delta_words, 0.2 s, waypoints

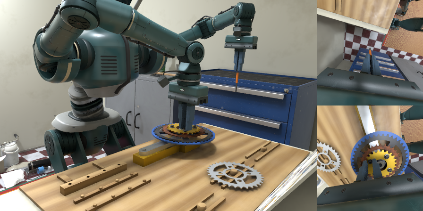R 87 234 750, 0 100 0, -68 0 73, 15. L 313 88 1051, 0 100 0, -76 0 65, 4. Base. Camera 321, 1 23 97, 100 -4 0

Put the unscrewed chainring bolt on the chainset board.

R down 1 ccw 25 close 15 L right 0 close 4 B500500500
